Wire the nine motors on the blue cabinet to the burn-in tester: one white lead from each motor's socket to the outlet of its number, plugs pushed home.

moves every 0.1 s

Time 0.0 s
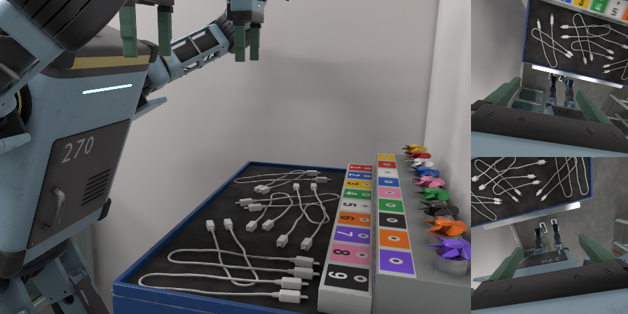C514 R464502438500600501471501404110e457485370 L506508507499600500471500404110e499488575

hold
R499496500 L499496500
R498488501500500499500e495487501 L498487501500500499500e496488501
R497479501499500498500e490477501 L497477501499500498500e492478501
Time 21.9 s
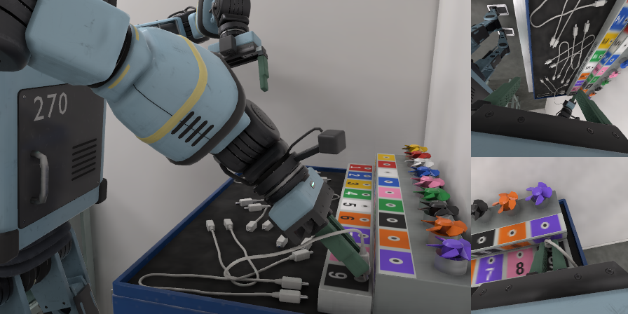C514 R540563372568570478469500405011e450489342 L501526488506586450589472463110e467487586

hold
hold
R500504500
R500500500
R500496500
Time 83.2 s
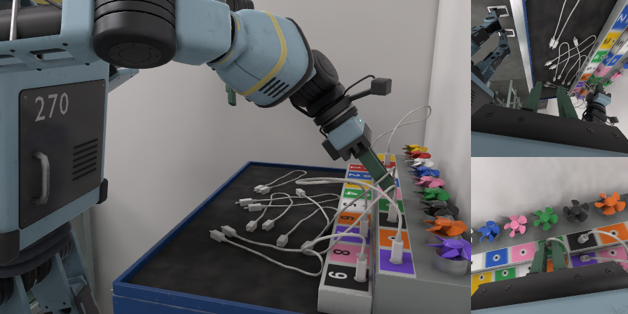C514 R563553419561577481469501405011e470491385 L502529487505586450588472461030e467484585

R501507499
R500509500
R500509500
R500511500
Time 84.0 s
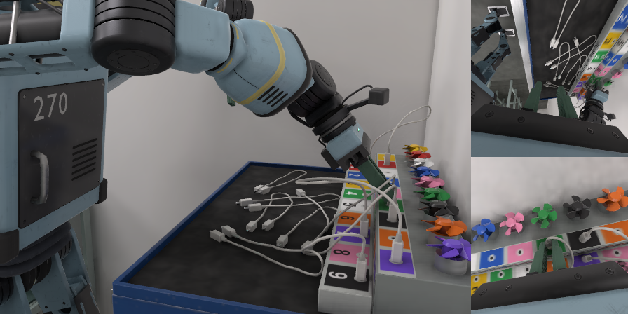C514 R563556419562576481469501405011e471493385 L501529487505586450588472461030e467484585

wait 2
R500503500
R500500500
hold
R500499500
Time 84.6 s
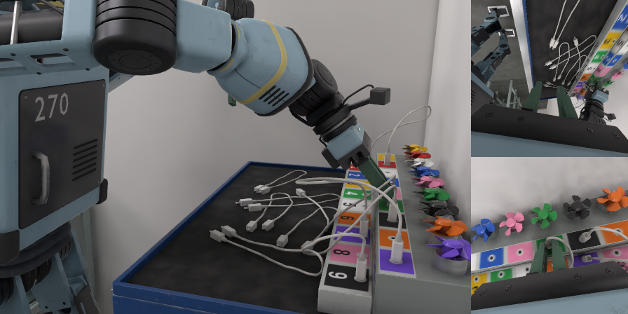C514 R563556419561577481469501405011e471493385 L502529487505586450588472461030e467485585

hold
hold
hold
R500499500500500500514 L503501511
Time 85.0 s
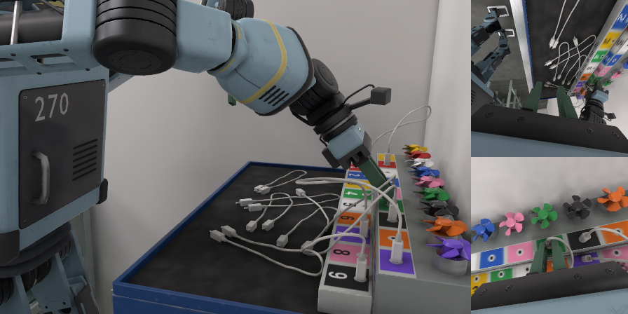C514 R563556419561577481470501405012e471493385 L502528488505586450588472461030e467484585

R499498500500500500507 L506501521
R491489503 L507501523
R483479506 L505501519
R478466507500501500500 L503500511
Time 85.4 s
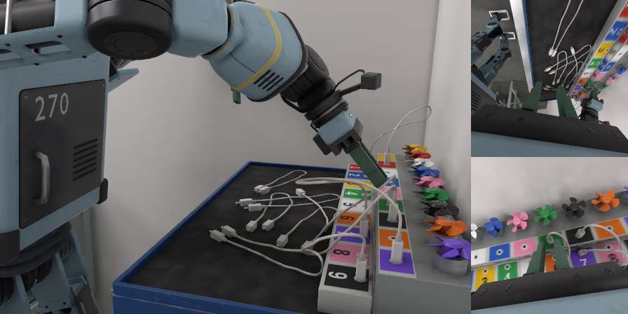C514 R560550420561577481470501405018e470488383 L504529496505586450588472461030e462488590

R476462510504503502512 L501500503500499500500
R478477523516509506500
R482498536529516510500
R485511543534520514500
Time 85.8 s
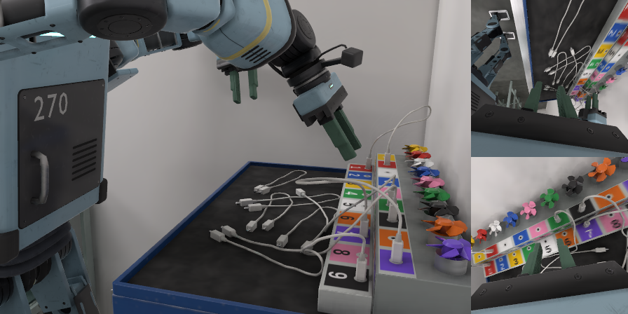C514 R550541433551586496453525415030e468483380 L505529497505586450588472462030e461489590

R486514544534522516500
R485515544533522518500
R485515544532523520500
R486514544530523522500
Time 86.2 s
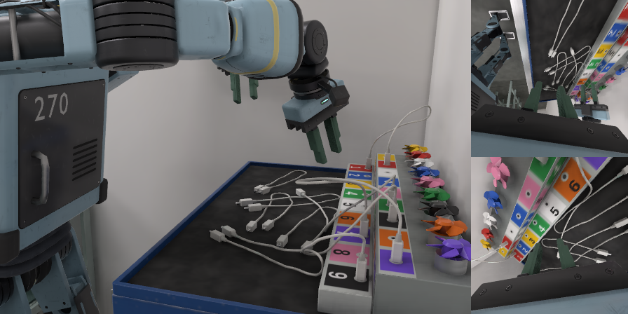C514 R543548452529591528420539455030e471494384 L505528497506586450588472462030e461489590

R486514544528522524500
R486513543526522526500
R486515542525521527500
R488521536520517524500
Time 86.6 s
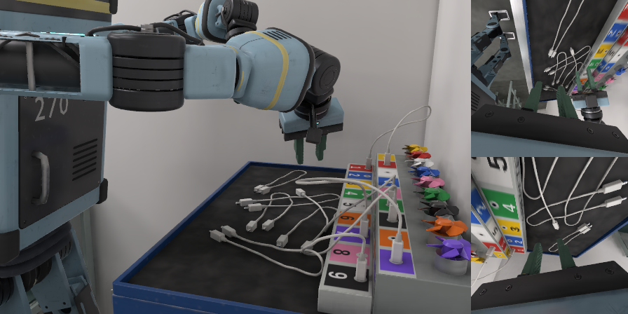C514 R538554471509582556401513496030e472506392 L505529497506586450588472462030e461489590

R491527527514512519500
R495527514508506510500
R498524504503502503500
R500514500
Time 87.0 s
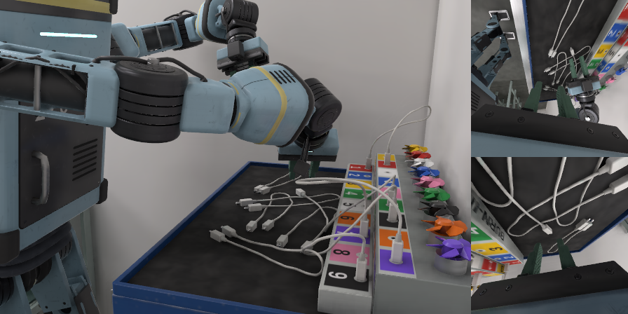C514 R536565476503577564400499505030e471517398 L505529497505586450588472462030e462489590

hold
hold
hold
R500511501500500500496
R500520502
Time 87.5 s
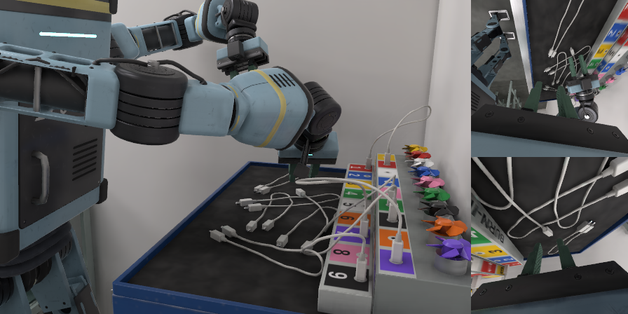C514 R536566476503577564400500505030e470518399 L505529497506586450588472462030e461489590

R500522502
R500517501
R500510500
hold
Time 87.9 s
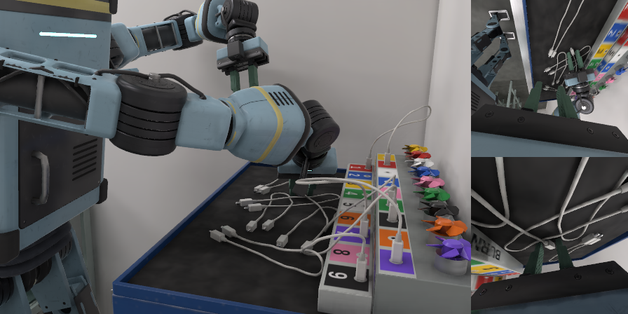C514 R536574477503576564400500505026e470521401 L505528497506586450588472462030e461489590

R500503499500501500474
hold
hold
hold
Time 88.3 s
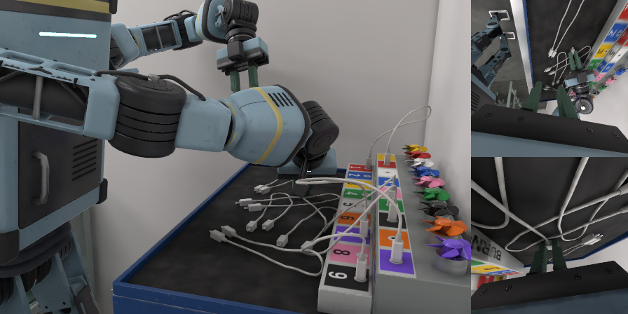C514 R536574476504576565400500506012e470522400 L505529497505586450588472462030e462489590

hold
hold
R500490500499499500500
R501476499497497497500
R507469494492492485500
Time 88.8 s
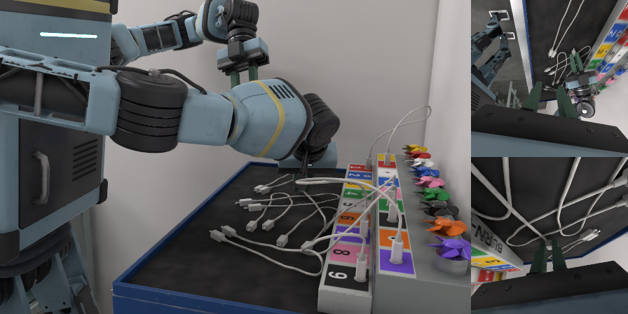C514 R537569476504577563400502504011e470519399 L505529497505586450588472462030e462489590

R512474489486485474500
R516480486481481469500e504467491
R517486486477479468500e502468495
R517490485475478469500e501472499
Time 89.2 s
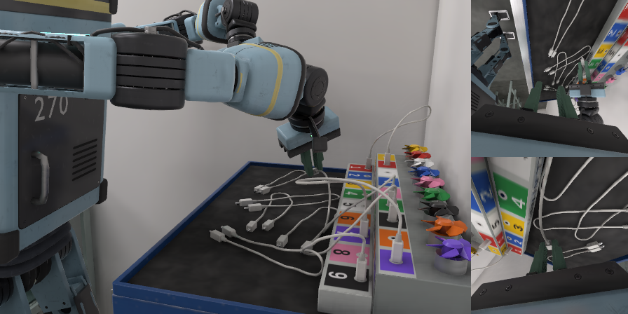C514 R543560471526586544413540472011e472506395 L505529497505586450588472462030e461489590

R517490485473478470500e500474502
R517491484471478472500
R517494484469479475500
R517496485467480477500
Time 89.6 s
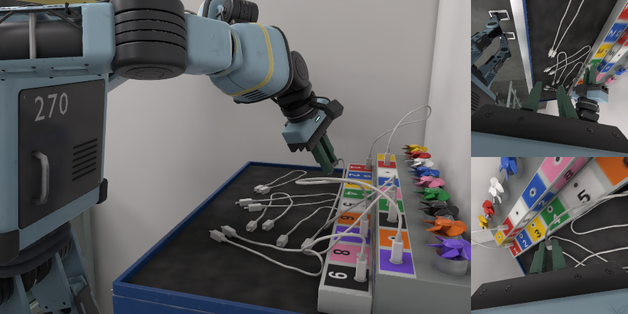C514 R550556463552584518450547427011e472495397 L505529497505586450588472462030e461489590

R516497486466480479500
R515498486467482481500
R515499487469486484500e499500515
R514505491478491490500e500511512
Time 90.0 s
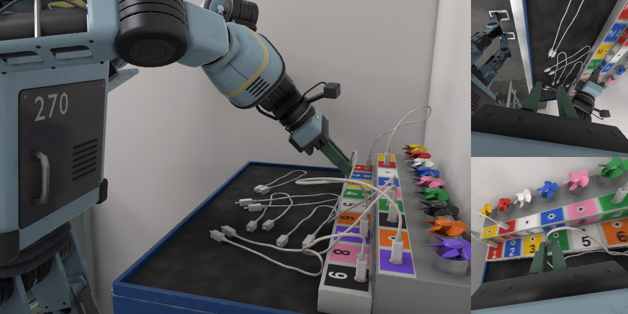C514 R556555458570571498480517403011e471492404 L505529497505586450588472462030e462489590

R512510494488495495500e501516507
R507507496495498497500e500511502
hold
R500500500500500500500
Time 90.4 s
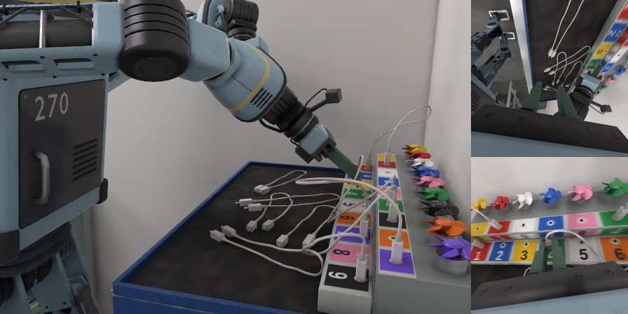C514 R560558455576564491487501401011e471496406 L505528497506586450588472462030e461489590

hold
hold
R506502498
R511504497500501499500
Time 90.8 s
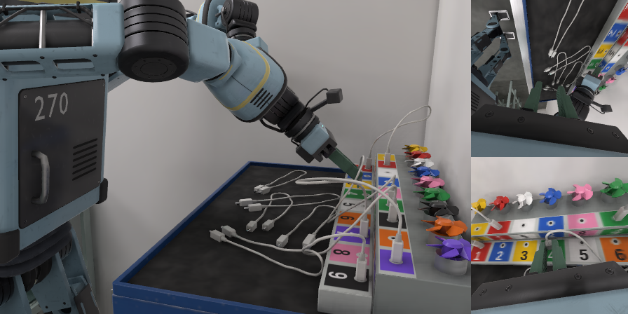C514 R561558455576565491487501401011e471497406 L505529497505586450588472462030e461489590

R510505497
R506505498e501510500
R503505499e501511498
R501507499e500510498
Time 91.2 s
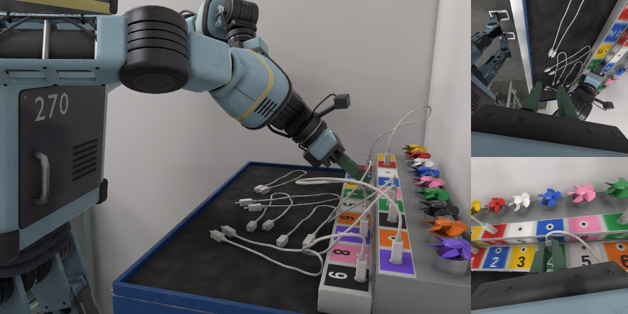C514 R564560454576564490487501401011e472501407 L505529497505586450588472462030e462489590

R500507500
R499510500
R500511500
R500511500
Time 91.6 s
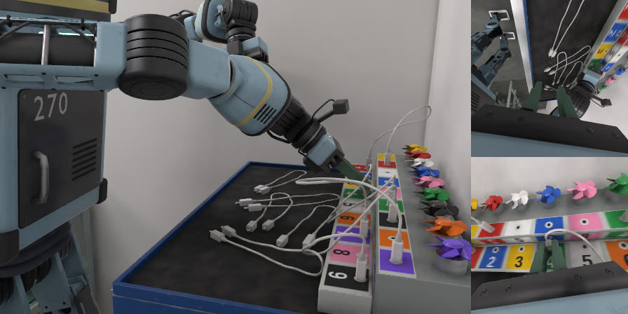C514 R564563454577563490486501401011e471504408 L504528497506586450588472462030e461489590

hold
hold
hold
R500503500
R500500500
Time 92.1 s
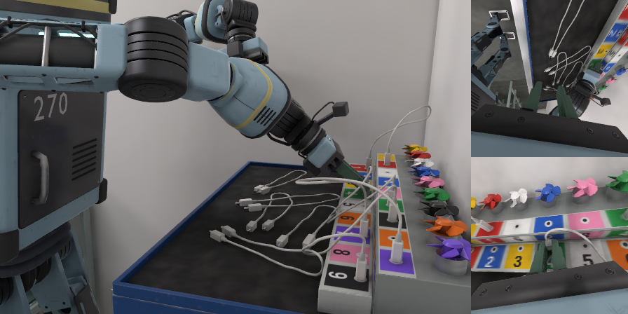C514 R564564454577563490486501401011e471504408 L504529497505586450588472462030e462489590

hold
R500499500
hold
hold
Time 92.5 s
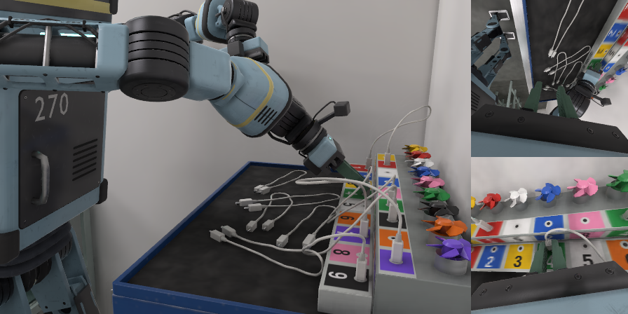C514 R564564454576564490486501401011e472504407 L505529497505586450588472462030e462489590

R500499501500500500515
R500499500500500500507
hold
R499501500
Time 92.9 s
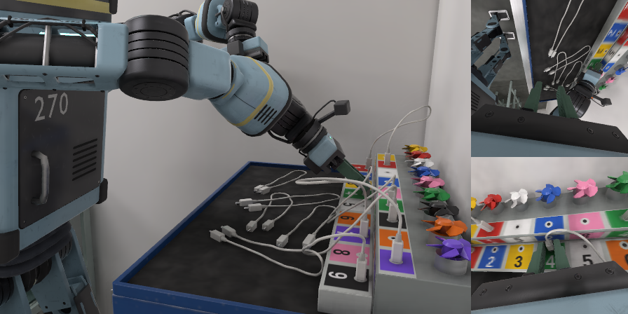C514 R564563454576564490486501401018e471504408 L505528497506586450588472462030e461489590

R493496501
R483486501
R475474502
R470463502501500501500
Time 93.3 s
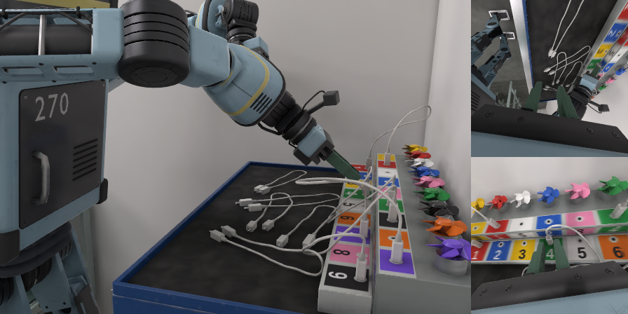C514 R559559455576564490487501401018e472497403 L505529497505586450588472462030e461489590

R467463493507503502512 L502503493500501501500
R464473479515509505500 L506507481499502503500e517490487
R463484468522513507500 L510511466499502504500
R463489463524514508500 L513514455499503505500
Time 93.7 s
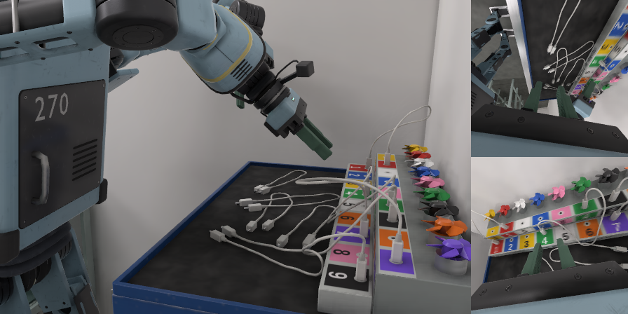C514 R542544448572569496475520405030e469485384 L507531489501586449588475460030e469485584

R462490463524515509500 L514516449499504506500
R461491464524516510500 L515517448499504507500
R461491464524517510500 L515518447498504507500
R462491463523517511500 L515518446498504506500e533504449
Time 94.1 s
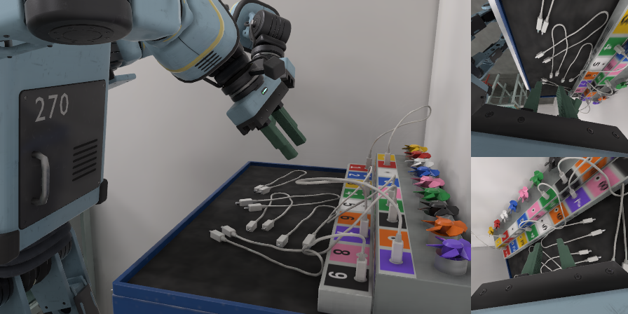C514 R525540432563577507451546426030e461486358 L513539466489585448588484455030e486484564

R462492463522517512500 L515518446498503506500e529507447
R461491463522517513500 L515517446498503506500
R461492463521518514500 L515520447498504507500
R462490464520518514500 L516518446498504506500
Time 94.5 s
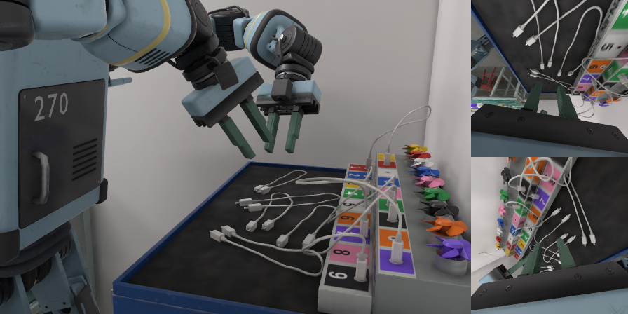C514 R508536416552583519427555459030e444488337 L519547442477582447586492450030e498490540

R462491465519518515500e454505463 L516517447498503506500
R462491465519518515500e451504467 L515517449498503506500
R463491466518518515500 L514521454498503505500
R465492467516517515500 L511529462498502504500
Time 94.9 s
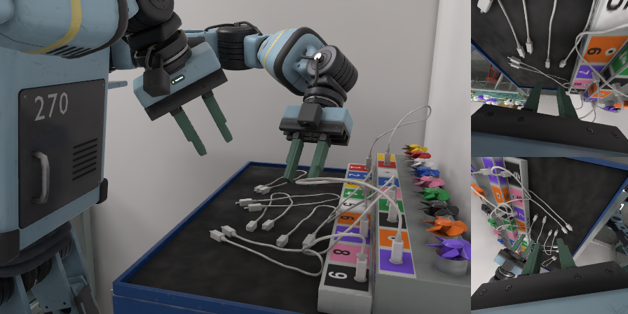C514 R492532401541586531410544496030e423491322 L525555420467578446584498445030e501501513

R470492472513514514500 L508531475499501503500
R477493479510511511500 L504529489
R485496487506507507500 L502522498
R493498495503503504500
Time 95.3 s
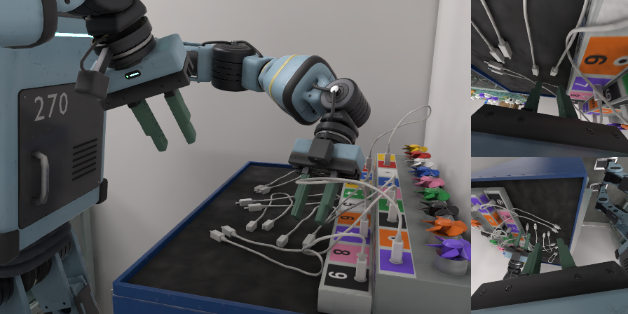C514 R481529391534586538406529517030e409493317 L527567413464576446583500444030e498510501

R499500499 L501502501
hold
hold
hold
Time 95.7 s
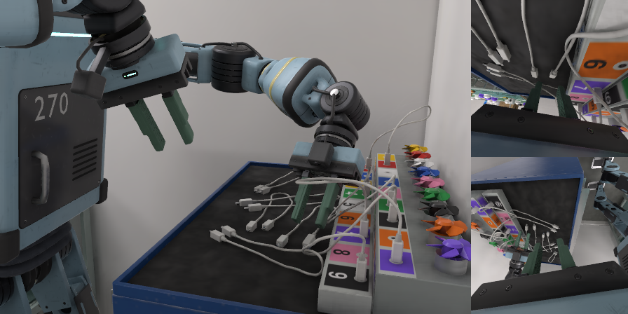C514 R481529391533586539406528518030e408493317 L527568413464576446583500445030e498510501

L501501501507500495496
L503503501514501491500
L503505500518501489500
L502509500518500489500
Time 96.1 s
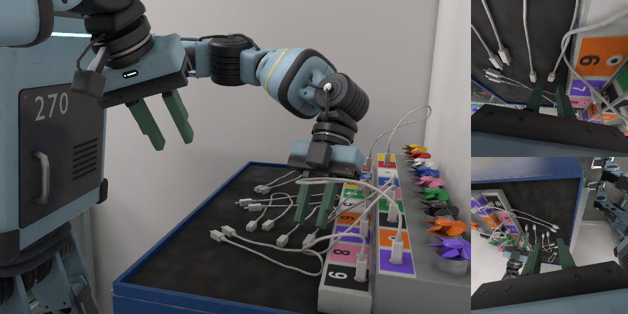C514 R481529391533586539406528518030e408493317 L528569413473588461583500444026e497505495

L502512500512500493500
L501515501505500497500
L500512501
L501505500500500500474
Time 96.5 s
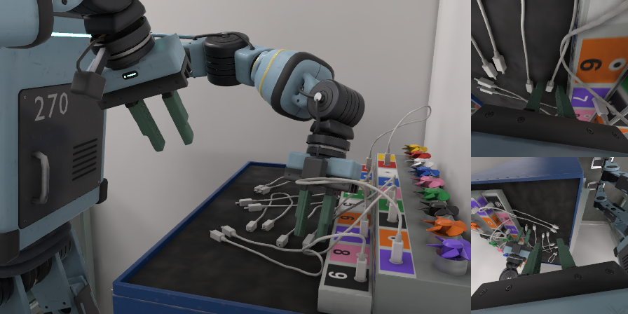C514 R481529391533586539406528518030e408493317 L528574414479593471583501444026e495505491

hold
L499501500
R500500500
hold
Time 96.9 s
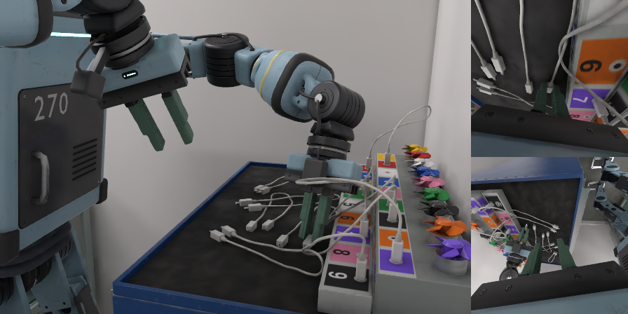C514 R481529391533586539406528518030e408493317 L528575413479593470583501444011e495506490

hold
L497486501
L495471503499502497500e505474514
L505462509499509488500e506462522
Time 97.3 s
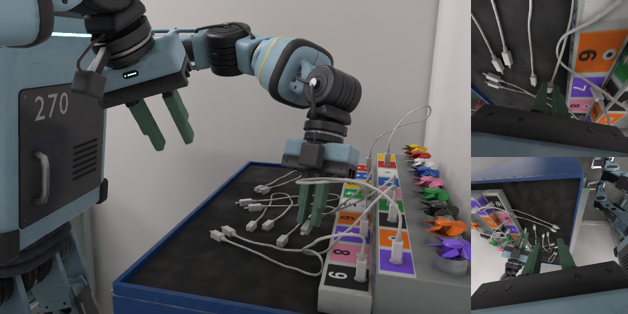C514 R481528391533586539406528518030e408493317 L528566414482594470581497441011e497500494

L516464515499517478500e504462525
L526472519501524470500
L533475520503527465500
L535484521507528464500
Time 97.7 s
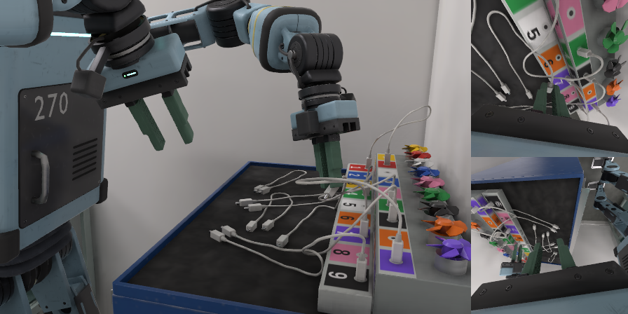C514 R481529391533586539406528518030e408493317 L540555423517595472545468417011e498485504

L535486521510528463500
L535488521513527463500
L535491521516526464500
L532494519519522467500e500496507
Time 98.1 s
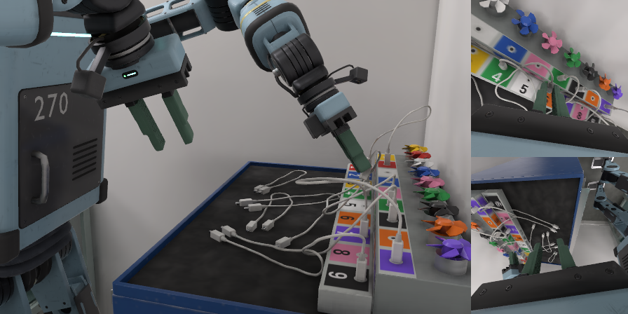C514 R481529391533586539406528518030e408493317 L555550432555580476490477403011e496475510

L529497518519519470500e504509510
L521505513514513479500e506516510
L513508507508507487500e505517506
L505509503504502494500e504513503
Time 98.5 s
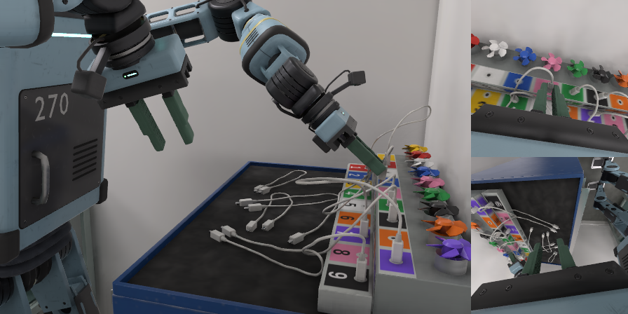C514 R481529391533586539406528518030e408494317 L563553437572566478470501405011e498481513

Le501504501
hold
hold
hold
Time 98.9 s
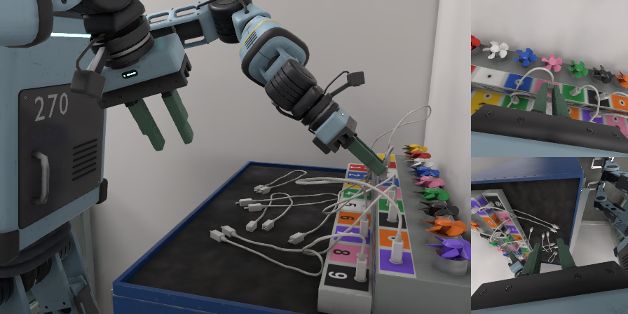C514 R481529391533586539406528518030e408493317 L563553437572566478470501405011e498482513

L505503499
L509504498
L508505498
L505504499
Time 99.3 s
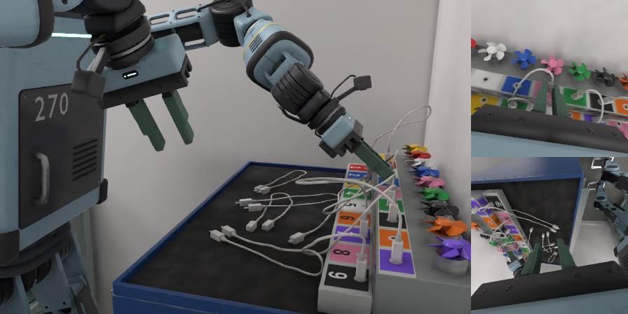C514 R481529391533586539406528518030e408494317 L566554436572566478470501405011e499484512

L502505500
L501507500
L500509500
L500509500
